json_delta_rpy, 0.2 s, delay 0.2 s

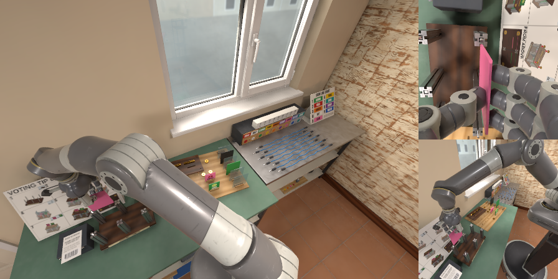R 448 602 273, 12 5 -99, 94 33 13, 0, tips 0 -12 175, 30 9 177, 0 9 178, -30 9 178. Base. Camera 21 144 963, 71 -11 -70, -16 -99 0

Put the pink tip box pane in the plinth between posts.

{"arm": {"position": {"x": 0.1, "y": -0.3, "z": -5.7}, "rotation": {"roll": -0.1, "pitch": -0.5, "yaw": 0.0}}}
